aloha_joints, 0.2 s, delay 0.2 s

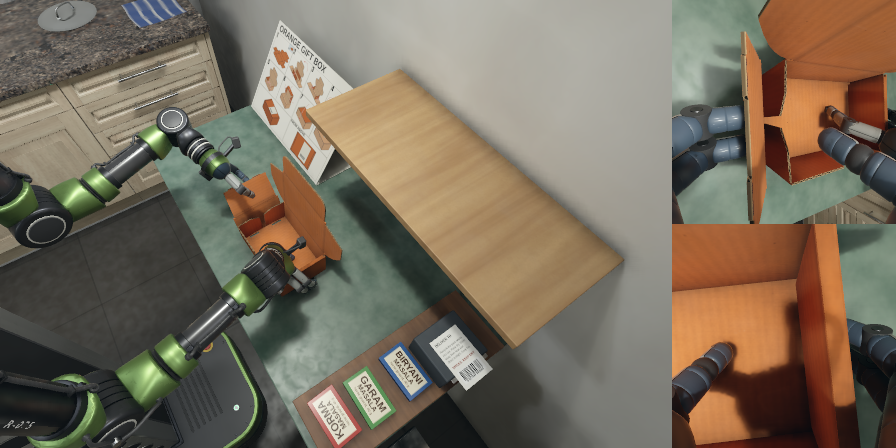R joints -14 -5 95 35 -62 85, 512 -76 23, 44 -5 -90, 0 -100 5, 80, tips 0 -49 146, 12 48 147, -12 48 147. L joints 14 -6 103 73 -90 71, 502 139 127, 43 -46 -77, -10 -88 47, 46, tips 0 32 129, 12 -32 131, -12 -31 131. Torso joints 788. Base. Camera 349 -474 925, 30 44 -85, 83 -55 1
[0.248, -0.103, 1.790, 1.274, -1.574, 1.231, 0.37, 0.000, 0.032, 0.129, 0.012, -0.032, 0.131, -0.012, -0.031, 0.131, -0.249, -0.094, 1.666, 0.608, -1.077, 1.483, 0.63, 0.000, -0.049, 0.146, 0.012, 0.048, 0.147, -0.012, 0.048, 0.147, 0.788, 0.000, 0.000, 0.000]

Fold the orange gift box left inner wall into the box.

[0.410, -0.019, 1.655, 1.285, -1.752, 1.124, 0.36, 0.000, 0.032, 0.129, 0.012, -0.031, 0.131, -0.012, -0.031, 0.130, -0.266, -0.086, 1.642, 0.573, -1.066, 1.500, 0.68, 0.000, -0.055, 0.146, 0.012, 0.047, 0.146, -0.012, 0.048, 0.147, 0.788, 0.000, 0.000, 0.000]
